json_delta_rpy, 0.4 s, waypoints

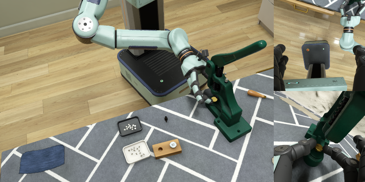R 722 -303 50, 96 -16 -23, -5 -91 41, 50, tips 0 -18 175, 15 91 178, -15 18 176. L 525 -86 380, 0 0 -100, 0 -100 0, 152, tips 0 92 177, 15 -91 178, -15 -91 178. Camera 1073 -784 811, -56 28 -78, 57 81 -11

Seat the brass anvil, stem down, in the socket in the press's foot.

{"right": {"position": {"x": 0.0, "y": 0.0, "z": -3.3}, "grip": 0.23, "thumb": {"thumb_x": 0.0, "thumb_y": 6.5, "thumb_z": -2.3}, "index": {"index_x": 0.0, "index_y": -0.1, "index_z": 0.1}, "middle": {"middle_x": 0.0, "middle_y": -9.0, "middle_z": -2.6}}, "left": {"position": {"x": -0.3, "y": 0.4, "z": -0.1}}}
